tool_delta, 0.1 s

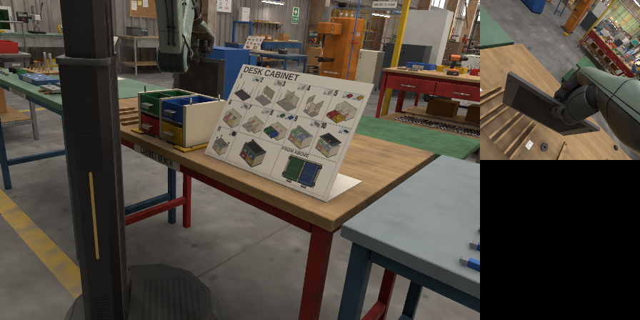R -166 146 1630, 0 100 -2, 47 2 88, 2, tips 21 43 148, 32 65 150, 12 65 149, -13 51 68. Base. Camera 1233, 2 34 94, 100 -6 0

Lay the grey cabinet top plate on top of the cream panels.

R501493496501500481498t504537482i495482491m495482490r500500500 B500500500
